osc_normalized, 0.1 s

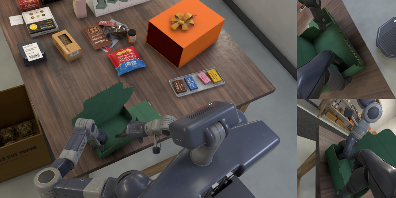R 382 -5 107, 24 6 -97, 65 73 21, 71, tips 15 -12 123, 15 104 124, 6 43 74, -10 40 66, -22 39 60. L 464 122 18, 3 32 -95, -2 95 32, 4, tips 14 -35 124, 18 -54 123, 5 -55 123, -10 -43 56, -22 -42 51. Base. Camera -178 476 1496, 41 -41 -82, -60 -80 10

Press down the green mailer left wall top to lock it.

[-0.004, 0.122, -0.035, 0.000, 0.000, 0.000, -0.47, 0.000, 0.000, 0.000, 0.000, 0.000, 0.000, 0.000, 0.000, 0.000, 0.000, 0.000, 0.000, 0.000, 0.000, 0.000, 0.000, 0.002, 0.000, 0.000, 0.000, 0.000, 1.00, 0.000, 0.000, 0.000, 0.000, 0.000, 0.000, 0.000, 0.000, 0.000, 0.000, 0.000, 0.000, 0.000, 0.000, 0.000, 0.000, 0.000, 0.000]
